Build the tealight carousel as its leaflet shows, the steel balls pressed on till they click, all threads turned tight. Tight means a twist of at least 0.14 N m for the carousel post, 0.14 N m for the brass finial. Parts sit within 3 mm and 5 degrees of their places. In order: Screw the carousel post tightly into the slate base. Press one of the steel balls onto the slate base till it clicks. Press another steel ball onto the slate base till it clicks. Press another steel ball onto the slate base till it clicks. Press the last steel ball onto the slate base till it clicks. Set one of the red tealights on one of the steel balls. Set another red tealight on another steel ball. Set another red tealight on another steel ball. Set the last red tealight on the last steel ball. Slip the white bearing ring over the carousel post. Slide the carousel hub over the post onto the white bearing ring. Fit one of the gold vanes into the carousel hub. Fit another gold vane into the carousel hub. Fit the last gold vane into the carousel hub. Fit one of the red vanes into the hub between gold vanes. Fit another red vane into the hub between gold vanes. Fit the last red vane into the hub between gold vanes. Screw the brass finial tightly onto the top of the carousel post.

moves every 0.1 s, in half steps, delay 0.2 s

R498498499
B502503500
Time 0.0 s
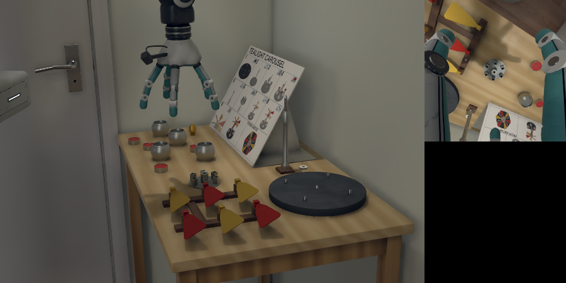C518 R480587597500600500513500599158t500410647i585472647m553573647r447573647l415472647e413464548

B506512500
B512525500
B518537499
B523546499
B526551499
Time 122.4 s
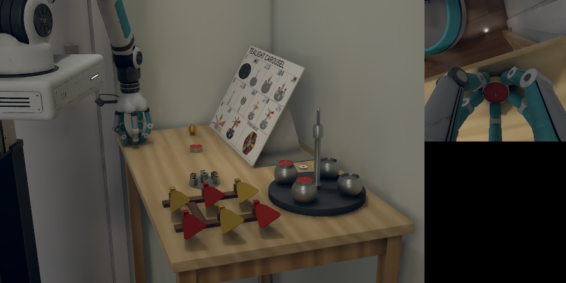C518 R434640693500600500582500557033t500475647i524492647m515520647r486520647l477493647e419492637

R508468488500502500500
R526460469500508500500
R546462447500514500500
R564464435500518500500
R573466429500522500500
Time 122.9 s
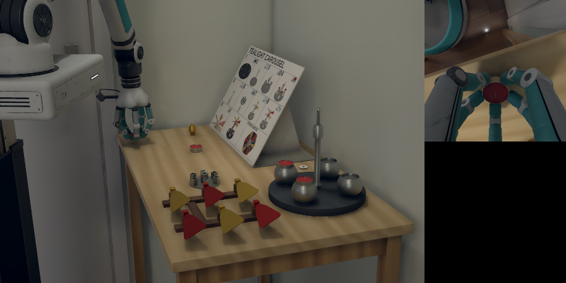C518 R438633688500600500584500554033t500475646i524492647m515520646r486519647l477493647e422484632

R580468426500524500500
R581468427500524500500
R583470431498524499500
R585474432498526499500
R587476433498526499500
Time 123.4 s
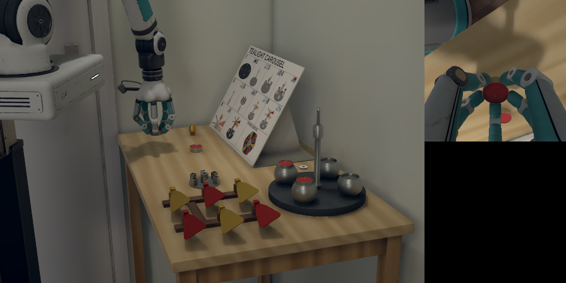C518 R458625669500600501594500535033t500475646i524492647m515520646r486519647l477493647e433475619

R588476435500524500500
R589476437500524500500
R591478438498524499500
R591480438498524499500
R592480440498524499500
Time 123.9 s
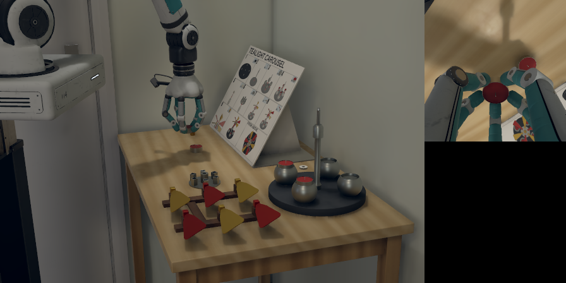C518 R483618652500600501599500512033t500475646i524492647m515520646r486519647l477493647e445472607

R591482441498524499500
R591484441498524499500
R593486442500524500500m497496498
R593486442501526498500
R593486442499526497500
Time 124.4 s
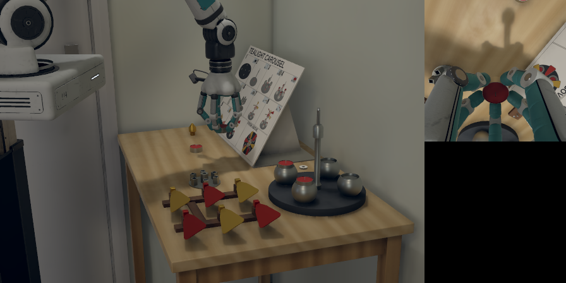C518 R506614637500600500600500491033t500475646i524492647m515520646r486519647l477493647e453473599

R594488443498524499500
R596490445498524499500
R594494443500524500500
R594496443501524498500
R594498443499524497500
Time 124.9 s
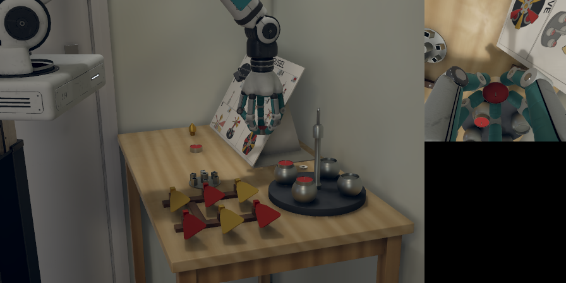C518 R535612621499600500594500466033t500475646i524492647m515520646r486519647l477493647e467482589

R594502443498524499500
R593508445500524500500
R584518448501524498500
R569528455499520497500
R542534471499512497500
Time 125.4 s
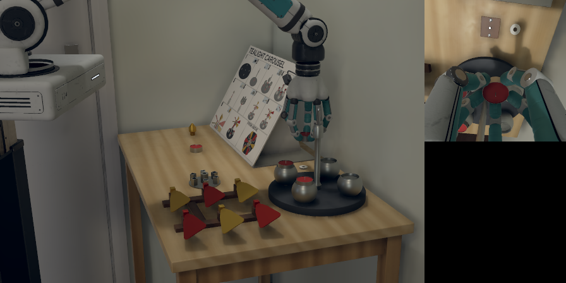C518 R561613606499600500584501445033t500475646i524492647m515520646r486520647l477493647e479498582

R516534487
R501520496
R498506499
hold
hold
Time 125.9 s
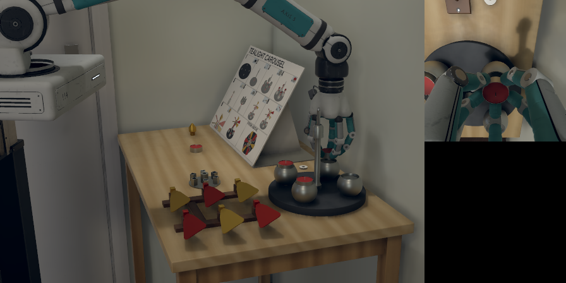C518 R569621601500600500579500439033t500475646i524492647m515520646r486519647l477493647e483507580

R497504501
R497512501
R497516501500502500500
R498512499
R498508499
